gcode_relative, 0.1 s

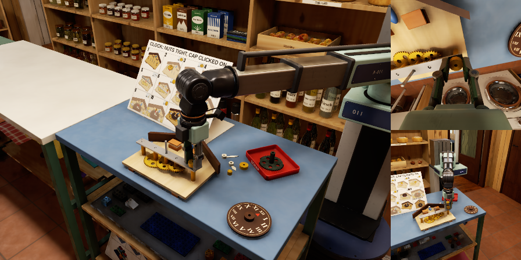R 759 -358 90, 0 0 -100, 23 97 0, 27. Base. Camera 1303 66 621, -67 -52 -53, -61 79 0

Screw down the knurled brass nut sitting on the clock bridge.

G91 G1 X0.0 Y0.0 Z0.0 A0.0 B0.0 C0.0 S17.9
